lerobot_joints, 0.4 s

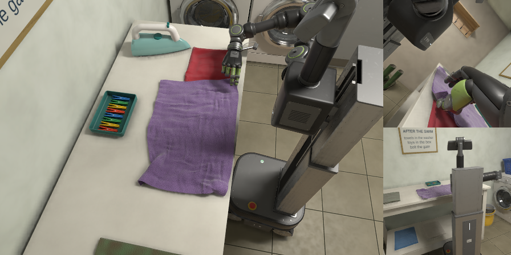R joints 51 100 113 120 -17 -72 -102, 302 -134 661, -8 57 -82, -11 81 57, 44, tips 16 20 113, 26 80 114, 7 80 114, -12 47 63, -26 44 58. Torso joints 687. Camera 191 685 1560, 20 -51 -84, -95 -32 -3
{"j1.pos": 51.1, "j2.pos": 99.6, "j3.pos": 113.5, "j4.pos": 120.0, "j5.pos": -16.6, "j6.pos": -71.9, "j7.pos": -101.5, "grip.pos": 52, "thumb_x.pos": 16.4, "thumb_y.pos": 20.2, "thumb_z.pos": 113.0, "index_x.pos": 25.6, "index_y.pos": 80.2, "index_z.pos": 113.7, "middle_x.pos": 6.8, "middle_y.pos": 80.2, "middle_z.pos": 114.3, "ring_x.pos": -11.8, "ring_y.pos": 46.6, "ring_z.pos": 63.4, "little_x.pos": -25.6, "little_y.pos": 43.7, "little_z.pos": 58.0, "t1.pos": 686.8}

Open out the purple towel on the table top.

{"j1.pos": 51.9, "j2.pos": 99.8, "j3.pos": 114.7, "j4.pos": 119.4, "j5.pos": -17.9, "j6.pos": -73.1, "j7.pos": -99.2, "grip.pos": 53, "thumb_x.pos": 16.5, "thumb_y.pos": 19.9, "thumb_z.pos": 113.0, "index_x.pos": 25.5, "index_y.pos": 80.1, "index_z.pos": 113.7, "middle_x.pos": 6.2, "middle_y.pos": 80.2, "middle_z.pos": 113.9, "ring_x.pos": -11.8, "ring_y.pos": 46.6, "ring_z.pos": 63.5, "little_x.pos": -25.5, "little_y.pos": 43.7, "little_z.pos": 57.9, "t1.pos": 686.9}
